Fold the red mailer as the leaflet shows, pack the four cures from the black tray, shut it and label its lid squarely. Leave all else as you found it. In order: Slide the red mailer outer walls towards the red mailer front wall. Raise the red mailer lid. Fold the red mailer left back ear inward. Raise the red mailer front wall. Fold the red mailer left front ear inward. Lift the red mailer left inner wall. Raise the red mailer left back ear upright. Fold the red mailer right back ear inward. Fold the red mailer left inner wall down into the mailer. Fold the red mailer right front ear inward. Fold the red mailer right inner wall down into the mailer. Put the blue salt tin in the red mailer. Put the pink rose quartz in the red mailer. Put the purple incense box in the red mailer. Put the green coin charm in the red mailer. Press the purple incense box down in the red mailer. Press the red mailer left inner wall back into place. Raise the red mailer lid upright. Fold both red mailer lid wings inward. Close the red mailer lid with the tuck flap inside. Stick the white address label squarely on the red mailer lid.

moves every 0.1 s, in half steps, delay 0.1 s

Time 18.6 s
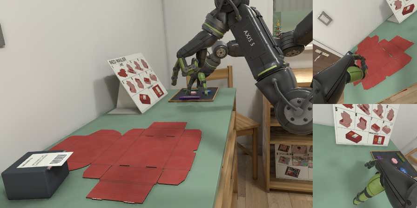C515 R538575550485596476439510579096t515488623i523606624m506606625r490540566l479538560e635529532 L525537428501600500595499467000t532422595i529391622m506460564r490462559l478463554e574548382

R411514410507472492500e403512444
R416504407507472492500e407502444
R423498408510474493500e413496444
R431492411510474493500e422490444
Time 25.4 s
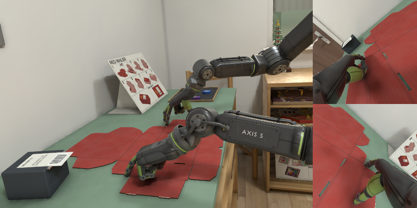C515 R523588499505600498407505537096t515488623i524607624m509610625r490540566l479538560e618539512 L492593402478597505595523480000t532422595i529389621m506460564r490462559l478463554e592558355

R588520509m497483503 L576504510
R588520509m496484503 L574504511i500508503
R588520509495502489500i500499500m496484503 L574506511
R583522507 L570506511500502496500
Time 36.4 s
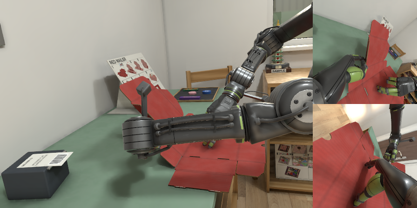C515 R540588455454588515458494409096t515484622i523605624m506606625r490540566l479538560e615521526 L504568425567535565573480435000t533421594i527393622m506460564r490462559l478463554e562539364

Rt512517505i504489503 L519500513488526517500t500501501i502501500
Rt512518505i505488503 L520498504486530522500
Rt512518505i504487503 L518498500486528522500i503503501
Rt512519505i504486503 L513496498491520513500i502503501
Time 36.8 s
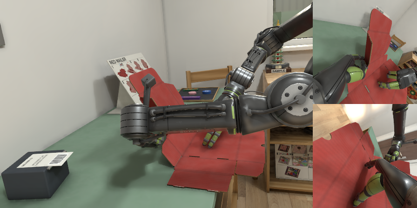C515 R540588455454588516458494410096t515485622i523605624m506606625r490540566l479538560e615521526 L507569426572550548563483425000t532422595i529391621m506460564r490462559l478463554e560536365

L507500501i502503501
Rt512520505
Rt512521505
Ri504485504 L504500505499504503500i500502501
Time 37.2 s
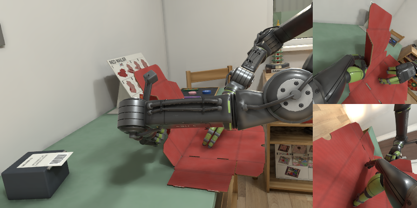C515 R540588455455588516458494410096t515485622i523605624m506606626r490540566l479538560e615521526 L508569425573552545561482423000t532422595i530391621m506460564r490462559l478463554e559535365

Rt512522505 L506504504495512509500t501501500
L507510506490524516500
Rt511523505i504486503 L507514506487530519500i499503501
L508512507485530520500t501501502
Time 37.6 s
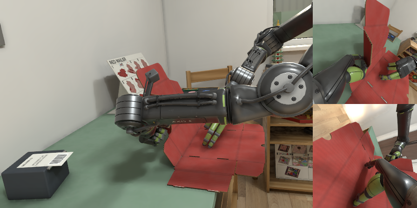C515 R540588455455588516457495410096t515485622i523605624m506606625r490540566l479538560e615521526 L508571425573561532551483416000t532421592i530391622m506460564r490462559l478463554e556531368

L511512508485530520500
Rt511524505 L510512511486530522500i500500501
L510512513486532522500t501502504i500498500
L515510513486530522500t501502505i500498499
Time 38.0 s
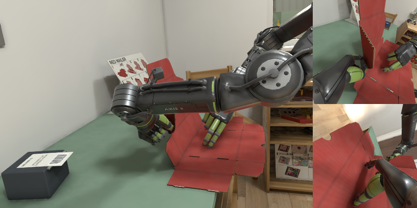C515 R540588455455588516457495410096t515486622i523605624m506606625r490540566l479538560e615521526 L509573425567573511536481408000t532421593i529391622m506460564r490462559l478463554e553527372

Rt511524505i505486503 L531506505489520519500t502502505
L548502495493510514500
Rt511524505 L560502487495506513500t502502502
Ri504485504 L567514482496504515500
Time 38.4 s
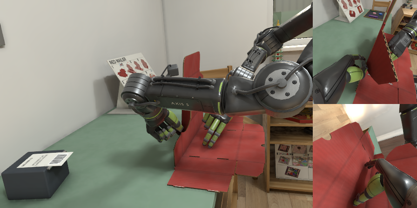C515 R540588455455588516457495410096t515486622i524606624m506606625r490540566l479538560e615522526 L519574423557582500529479407000t533423597i529390621m506460564r490462559l478463554e559536366

L567524482496504515500t501501500
Rt511524505 L543518488t501500499
Rl500501500 L513508500
Rt513522505i505486503 L476496516500502491500
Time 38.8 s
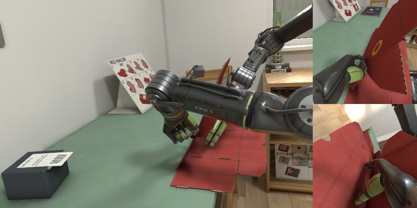C515 R541588455454587516458494409096t513487623i524605625m506606626r490540566l479539560e615522526 L524576420553585499530480407000t533421594i528387620m506460564r490462559l478463554e566543359

Rt514522505 L448486525501500484500t501503502i501504502
Rt513521505 L434490525502496486500
L436500519503494488500t500501501
Rt512520505i502486504 L450504511506490488500i500499500
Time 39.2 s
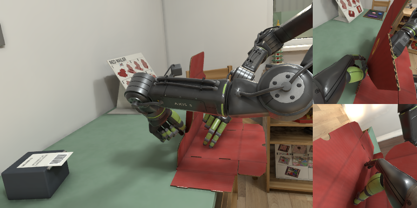C515 R541588455454588515458494410096t515488623i525605624m506606625r490540566l479539560e615521526 L511574426563577503530480407000t534423596i529391622m506460564r490462559l478463554e555531371

Rt512519505 L470502503509480491500t499500500
Rt512518504i502486503 L477502489509470496500t499499500
L468500464506466504500
Rt512518504i501487503 L457498447504466509500t500499499
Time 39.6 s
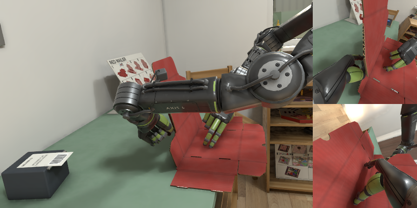C515 R541588455455588515458494410096t515488623i525605625m506606625r490540566l479539560e615521526 L506574423563575519546484413000t533423596i529390622m506460564r490462559l478463554e555531368

Rt513518504 L458500445503466512500
L464500448503466512500
Rt513518504 L471502452503466512500
L476502454503466512500
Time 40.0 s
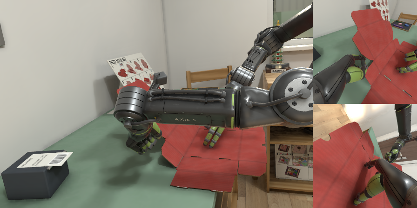C515 R541588455455588515458494409096t514487623i524605625m506606625r490540566l479539560e615521526 L497575411547580537570491429000t533422595i529390622m506460564r490462559l478463554e561537357

L481502456503466512500
Ri501487503 L487504458504466509500
L493504461504466509500e546530456
Rt514517504 L494504469502474510500e540522463
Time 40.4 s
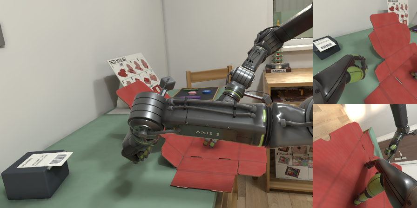C515 R541588455454588515458494409096t514487623i524604625m506606625r490540566l479539560e615521526 L494575402530582549586499449000t533422595i529390622m506460564r490462559l478463554e570544347

L498502486503486505500
hold
hold
hold
hold
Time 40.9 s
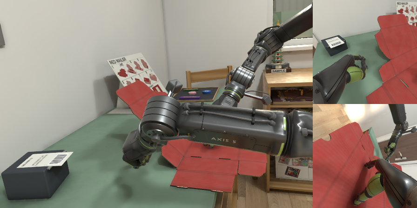C515 R541588454454588515459494409096t514487623i524604625m506606626r490540566l479539560e615521526 L493576401527582551588500452000t533422595i529390622m506460564r490462559l478463554e573545345

hold
L498502501
hold
Rt515517504
Ri501487503
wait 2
Lt500505506i499501500m500500503
Lt498524521i498502501m499501519r500500501l500500501
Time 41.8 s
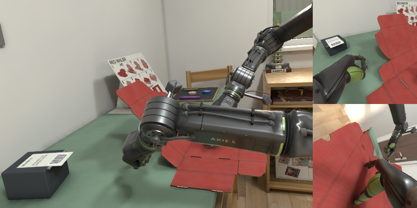C515 R541588454454588515459494409096t514487623i524604625m506606625r490540566l479539560e615521526 L493576401527582551588500452000t533423596i529390622m506460564r490462559l478463554e573545345

Lt491560532i496503502m499477551r500500502
Rt516517504 Lt488572523i496503502m500446556r500499505l500499503
Lt486560506m501436536l501498504
Lt490536496m501456510
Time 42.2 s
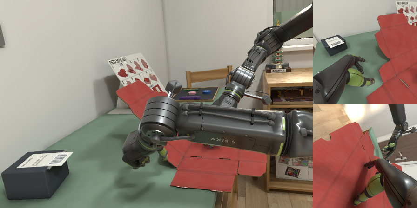C515 R541588454454588515459494409096t515487623i524604625m506606625r490540566l479539560e615521526 L493576401527582551588500452086t519501626i524394624m506405626r490462563l479461558e573545345

Lt494517496m501481500r500499501l500499502
Lr500499501l500500501
Lm500498499r500499501
L501502502499500498500r500499501
L514516502499500494500r500499501
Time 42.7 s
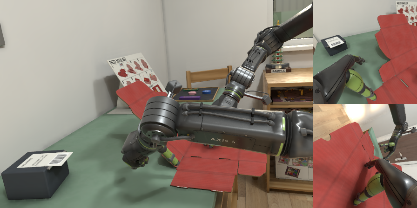C515 R541588454454588515459494409096t515487623i524604625m506606626r490540566l479539560e615521526 L493576401527582551588500452096t515512623i524394624m506394625r490461565l478461559e573545345

L529532504498498486500r500499501
L536538511499498479500
L537530522499496474500
Rt516516504 L535518536498496472500
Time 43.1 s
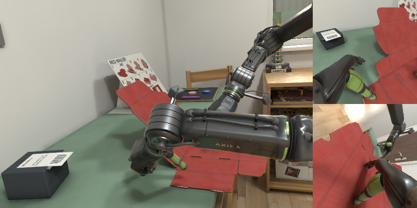C515 R541588454454588515459494409096t515487623i524604625m506606625r490540566l479539560e615521526 L500582403536578550588490453096t515512623i524394624m506394625r490460566l479461559e575547346

L533502546496496473500
L542480529496500491500
L555462505493504514500
L563456501491504528500
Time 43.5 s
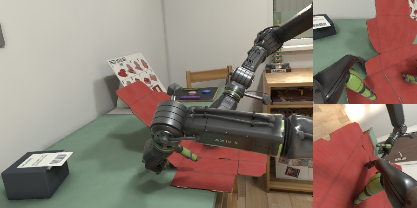C515 R541588454454588515459494409096t515487623i524604625m506606625r490540566l479539560e615521526 L510579409542577548587481455096t515512623i524393624m506394625r490460566l479461559e579550345

Rt516515503 L563462516489504532500
L560470538483506530500i500501501
L549476556477506526500
L530486568475508523500i501502501
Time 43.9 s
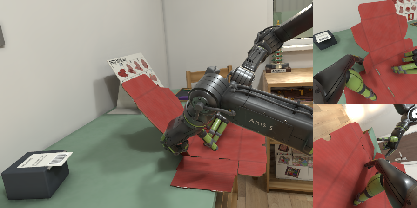C515 R541588454454588515459494409096t515487623i523604625m506606625r490540566l479539560e615521526 L521574414526589538589494454096t515512623i523393624m506394625r490460566l479461559e587553341

L510496568475510521500
L500512564473512522500
Rt516516504i502487503 L493524561473512522500
L491542555480512518500
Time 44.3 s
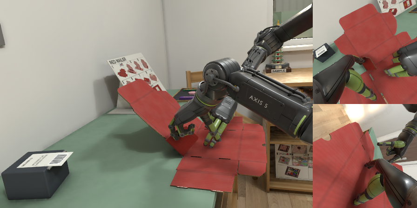C515 R541588454454588515459495409096t515487622i524604625m506606625r490540566l479539560e614521526 L523575427513598518586498449096t515512623i523395625m506394625r490460566l479461559e582553352

Rt516517504 L488554550486510513500
L492540530493506508500
L497514508i500499500
L503480483503496496500m501499501
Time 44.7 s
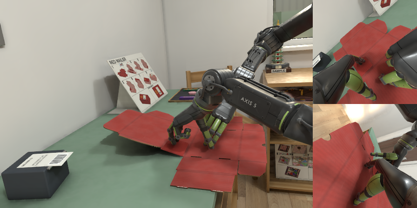C515 R541588454454588515459494409096t515487623i524604625m506606625r490540566l479539560e614521526 L520583435505600509583500444096t515512623i524395624m506395625r490460566l479461559e582554357

Rt516516504 L507454463509492491500m501499501
L506452453515492486500
L505466449520492482500
L503480445523490478500
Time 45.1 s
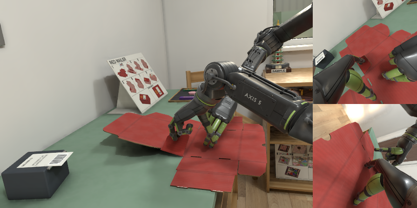C515 R541588454454588515459494409096t515487623i524604625m506606625r490540566l479539560e615521526 L522575427511598517586499449096t515512623i524395625m507393626r490460566l479461559e583553350

Rt516515503 L500490445525490477500
Ri501487503 L489500443525492479500
Rt516515503 L478508444522494481500
L480508463514498487500
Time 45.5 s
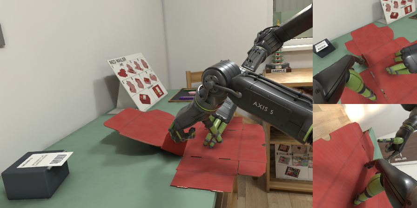C515 R541588454454588515459495409096t515487623i524604625m506606626r490540566l479539560e614521526 L522573416524590536588495453096t515512623i524395625m507393626r490460566l479461559e587552340

L490502487506500495500
hold
L499500503
hold
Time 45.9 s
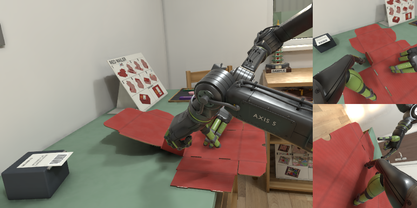C515 R541588454454588515459495409096t515487623i524604625m506606625r490540566l479539560e614521526 L520574413527587540588494453096t515512623i524395625m507393626r490460566l479461559e587552340

hold
Rt516516504
hold
L504498498
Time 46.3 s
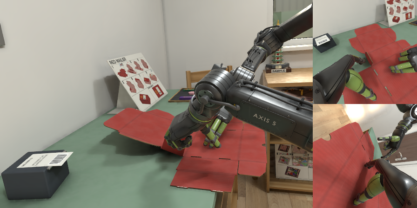C515 R541588454454588515459494409096t515487623i524604625m506606625r490540566l479539560e614521526 L520574413527587540588494453096t515512623i524395625m507393626r490460566l479461559e587552340

R503530507497504488500 L530492479
R502530508493504481500 L561486456
R501530511492504477500 L577486443e571500440
R501530511492504475500 L583488445501500502500
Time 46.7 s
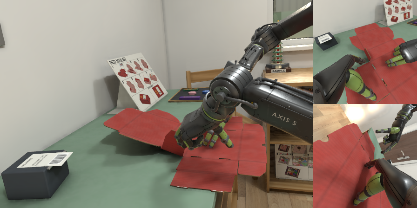C515 R540588454463592512459495409096t515487623i524604625m506606625r490540566l479539560e610516526 L531571405527588540588494454096t515512623i524395625m507393626r490460566l479461559e597552331

R501530511491502476500 L590500457499502512500
R503530512491502476500t516515503 L596512470496502524500
R503530512491504476500t515515503 L598522482495504531500
R503530512491504476500t514514503 L599528493497504535500e649480482
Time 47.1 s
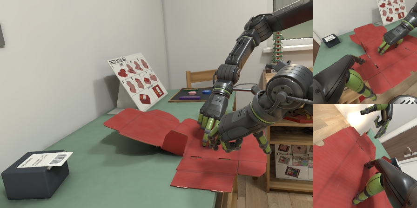C515 R540588455478597506458496409096t518488623i525603625m506606626r490540566l479539560e602505524 L551574397513592537588507453096t515512623i524396625m507393626r490460566l479461559e622549320

R505530511491502476500t513514503 L598532498497504535500e658470496
R507530510490502478500t512514503i498488503 L599534499497502535500
R508530507493502486500t510513503 L598536500496502533500m500500499
R512530506497502493500t509513503i498490502m500499500 L597540503494502534500
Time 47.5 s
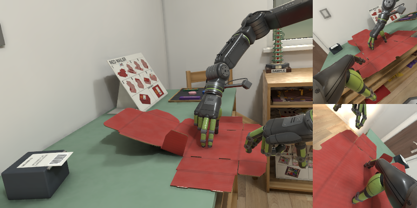C515 R539588455490600501458497409096t520489624i525601626m506608625r490540566l479539560e600505522 L571581396489593534582528450096t515512623i524396625m507394626r490460566l479461559e655540320

Rt508512503i498491502 L585550515495504536500
Rt507512502i498492501m500498500 L568562532497504535500
Rt507511502 L545572547496502533500
Rt506511502i498492501 L522576560495502531500
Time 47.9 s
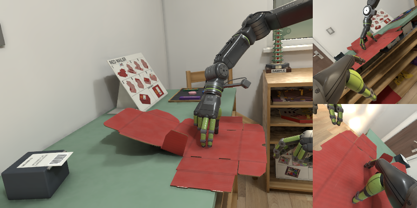C515 R539588455491600501458497409096t519489623i524601625m506607625r490540566l479539560e600505522 L586594402466589531571545447096t515512623i524396625m507394625r490460566l479461559e671533329

Rt506511503i498490503 L499568573497504526500
Rt505510503i498488503 L478554579499504521500
Ri498491502m501498501 L453530578499502512500
Rt504509502i498492501 L440506570
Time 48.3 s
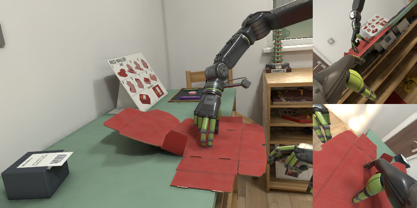C515 R539588455491600500457496410096t518489624i523600626m506606625r490540566l479539560e600505522 L581606417453583530562555444096t515512623i524396625m507395625r490460566l479461559e668544345

Rt504509502i498494501 L459466544
Rt504509502 L485430514503502496500m499497500
Ri501495501 L488416503506506493500m499496499
L471420505508508489500m499495499
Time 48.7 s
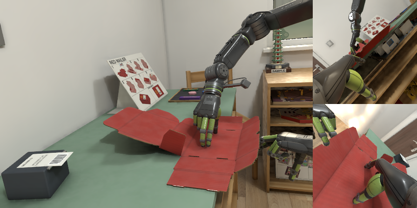C515 R539588455491600500457496410096t517489623i521599626m506606625r490540566l479539560e600505522 L577596423456584532562554444096t515512623i524396625m507397626r490460566l479461559e667546347

Rt504509502 L449430513506506484500
Rt503509502i502494501 L435442517499506479500m499494498
L430460520492508475500m499492498e409554519
R512530503i502495501 L428478521491508471500e382556512
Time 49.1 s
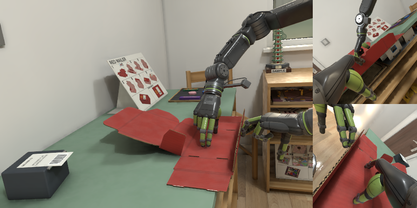C515 R539588455490600500456496410096t516488623i522599626m506606625r490540566l479539560e600505522 L566584427470589534566545440096t515512623i524396625m507399626r490460566l479461559e653554347

L431502522490504469500m499489498e366546502
Rt502509502i502494501 L437520517489502472500e367532495
L458520509493502481500m499489498e411516494
Rt502508502i503493501 L480516500m497485499e465504497
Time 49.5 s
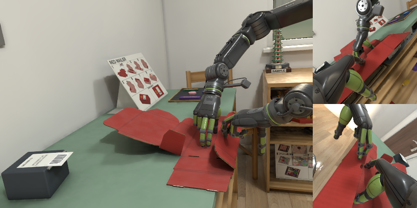C515 R539588456490600501456496410096t516488623i522599626m506606625r490540566l479539560e600505522 L556584430486594531571531436096t515512623i524396625m509401624r490460566l479461559e630561347

Rt502509502i503493502 L504508494498498501500m496482499
Rt503508502i503492502m501499500 L523498489501496511500m496481499
L538494486504494518500m495483498
Rt502508502 L548498484508494521500m496491498e585470473
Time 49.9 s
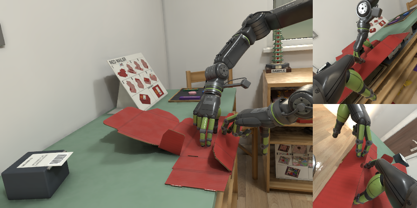C515 R539588456491600500456496410096t516488623i523598626m507605625r490540566l479539560e600505522 L561583428475591533568540439096t515512623i524396625m505384624r490460566l479461559e639559344

Rm499501500 L553510481508494523500m498497499e582462468
Rt501507502 L551520482508494521500m499501500e580460477
L535518490504496514500m500505501
Lm501506502
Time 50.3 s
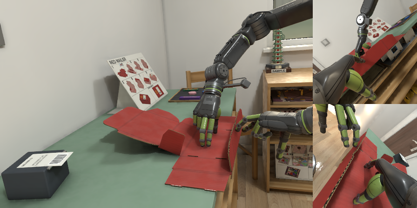C515 R539588455490600500456496410096t516488623i523598626m506606625r490540566l479539560e600505522 L570585425463586535564551443096t515512623i524396625m504385624r490460566l479461559e654551339

Lm501506501
Rt501506501 L497502499m501506501
Lm501505501
Rt500506501
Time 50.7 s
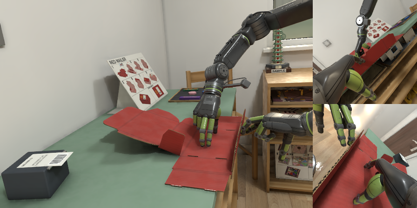C515 R539588456491600500456496410096t516488623i523598626m506606625r490540566l479539560e600505522 L570585425463586535564551443096t515512623i524396625m505393625r490460566l479461559e655551339

Rt500505501 Lm501502500
hold
Rt500504500 Lm501500500
Lm500499500
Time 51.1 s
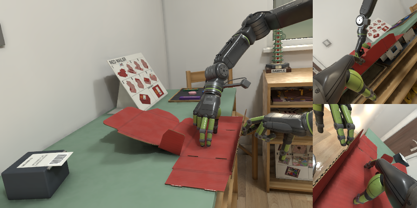C515 R539588456491600500456496410096t516488623i523599626m506606625r490540566l479539560e600505522 L570586425463586535564551443096t515512623i524396625m506395625r490460566l479461559e655551339

hold
Rt500505501
hold
hold
Lm500499500
hold
hold
Rt499505501 Lm500499499
hold
hold
Lm500498500
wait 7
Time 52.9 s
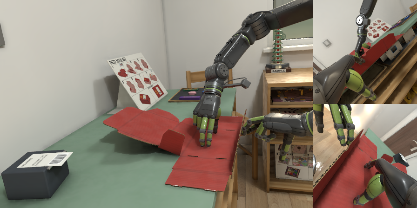C515 R539588456491600500456496411096t515488622i523598626m506606625r490540566l479539560e600505522 L570586425463586535564551443096t515512623i524396625m506393625r490460566l479461559e655551339

hold
Rt498505501
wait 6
Ri503493502
hold
Rt499505501i503493501 Lm500499500
Ri503494501 Lm499500500
Ri503495501 Lm499500500
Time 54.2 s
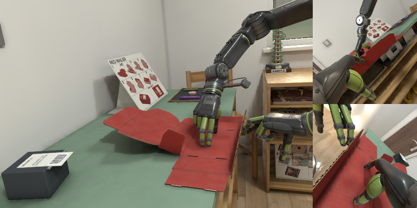C515 R539588456491600500456496411096t515488622i524599626m506606625r490540566l479539560e600504522 L570585425463586535564551443096t515512623i524396625m506394625r490460566l479461559e655551339

Lm500500499
Ri502495501 Lm501500500
R513530500i502496501
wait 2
Ri502497501 Lm499500500
Ri502497500
Ri502498500
Ri503499500
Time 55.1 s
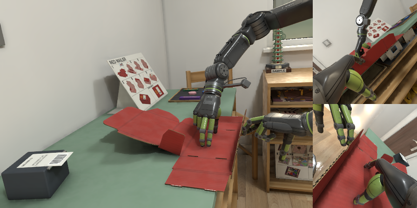C515 R539588456491600500456496410096t515488622i523599626m506607625r490540566l479539560e600504522 L570585425463586535564551443096t515512623i524396625m506394625r490460566l479461559e655551339

Ri502498501
Ri502497501
Ri502499500m501499500
hold
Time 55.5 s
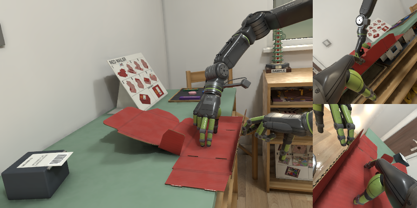C515 R539588456491600500456496410096t515488622i523599626m506607625r490540566l479539560e600504522 L570586425463586535564551443096t515512623i524396625m506394625r490460566l479461559e655551339

Ri502500500
Ri502499500
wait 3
Rm500499500
Ri502498501 Lm500499500
Ri502497501
hold
Ri502496501
hold
Rm500501500
hold
hold
Ri502497500 L501506464502504490500
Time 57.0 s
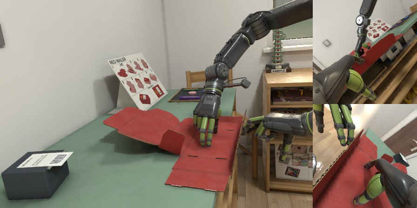C515 R539588456491600500456496410096t515488622i523599626m507607625r490540566l479539560e600504522 L570586425463586535564551443096t515512623i524396625m506393625r490460566l479461559e655551339

L502510430503506483500
Rt500505501i501496501 L488512415503508479500m500501500
Ri501493502m500499500 L472512418503508479500
L462510421503506479500
